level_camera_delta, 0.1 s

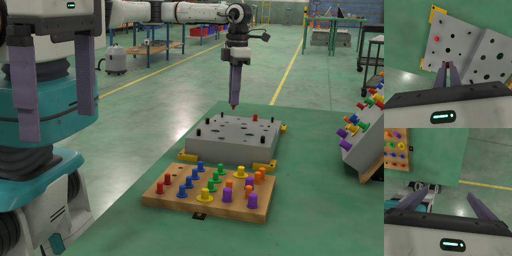R -176 168 586, 0 100 0, -27 0 -96, 128. L 138 306 1322, 0 100 -1, 19 -1 -98, 10. Base. Camera 413, 1 29 96, 100 -3 0

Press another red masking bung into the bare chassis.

R500500500 L517511540501495500490 B500500500
